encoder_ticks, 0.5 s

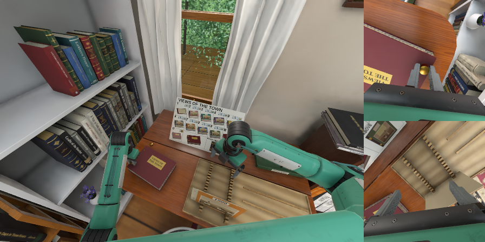R joints 36 50 -50 133 -118 105 -56, 401 -201 222, 1 0 -100, -84 -54 -1, 110. L joints 14 3 -6 98 3 -112 164, 538 246 64, -1 0 -100, 39 92 0, 21. Torso joints 739. Base. Head -6 45. Camera 138 20 776, 70 -9 -71, -10 -99 2
2453,2612,1483,3561,703,3248,1414,110,2208,2079,1981,3165,2086,772,3910,21,739,0,0,2048,1980,2561

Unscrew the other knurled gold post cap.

2454,2612,1483,3561,703,3248,1414,110,2219,2149,1911,3164,2175,783,3674,36,739,0,0,2048,1979,2563
